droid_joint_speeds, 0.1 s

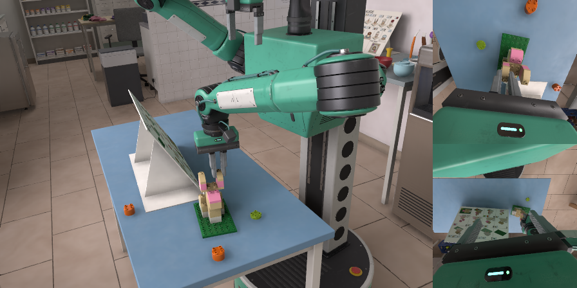R joints 128 17 -67 115 -42 100 -70, 259 -5 467, 0 0 -100, 0 100 0, 110. L joints 109 34 -110 124 99 -74 -25, 442 103 148, 0 0 -100, 93 -37 -1, 14. Torso joints 511. Base. Camera 899 838 645, -47 -77 -43, -83 55 -6

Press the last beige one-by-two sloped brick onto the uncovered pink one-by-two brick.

[0.00, 0.00, 0.00, 0.00, 0.00, 0.00, 0.00, 0.00, 0.03, 0.01, 0.03, 0.00, 0.05, -0.03, -0.01, 1.00, 0.000, 0.000, 0.000, 0.00]
